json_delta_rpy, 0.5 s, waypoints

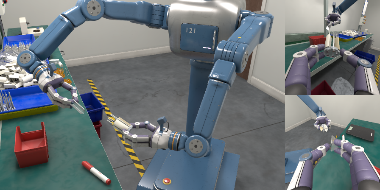R 634 -336 184, 19 88 -43, 98 -20 2, 8, tips 0 -14 145, 12 11 147, -12 11 147. L 621 -118 112, 0 -100 0, -100 0 0, 35, tips 0 26 145, 12 -27 147, -12 -25 147. Camera 1336 231 668, -81 -34 -47, -39 92 0

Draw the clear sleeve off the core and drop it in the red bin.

{"right": {"position": {"x": 46.7, "y": -72.1, "z": -10.3}, "rotation": {"roll": -6.1, "pitch": 3.1, "yaw": -20.5}, "grip": 0.00, "thumb": {"thumb_x": 0.0, "thumb_y": 4.1, "thumb_z": -1.5}, "index": {"index_x": 0.0, "index_y": -3.8, "index_z": -1.4}, "middle": {"middle_x": 0.0, "middle_y": -3.1, "middle_z": -0.8}}, "left": {"position": {"x": 0.2, "y": 0.2, "z": -0.1}, "rotation": {"roll": -0.1, "pitch": 0.0, "yaw": -0.1}, "grip": 0.16, "thumb": {"thumb_x": 0.0, "thumb_y": -6.8, "thumb_z": -1.6}, "index": {"index_x": 0.0, "index_y": 5.9, "index_z": -1.1}, "middle": {"middle_x": 0.0, "middle_y": 4.8, "middle_z": -1.0}}}
